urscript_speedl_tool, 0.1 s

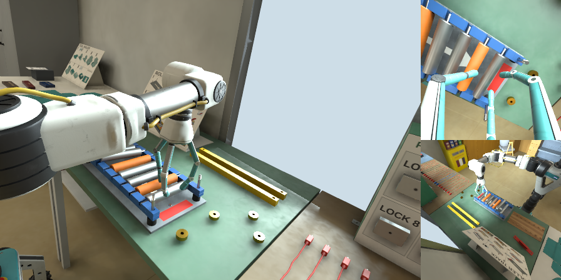R -49 386 555, -1 100 0, 74 0 -67, 56, tips 0 -42 199, 27 15 200, -26 16 199. Base. Camera 453, 6 38 92, 99 -16 0

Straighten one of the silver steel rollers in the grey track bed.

speedl(in_tool([-0.004, -0.086, -0.065, 0.01, 0.00, 0.04]), a=5)
rq_move(169)
set_thumb([0.000, 0.015, 0.000])
set_index([0.000, 0.000, 0.000])
set_middle([0.000, 0.000, 0.000])
set_base([0.000, 0.000, 0.00])
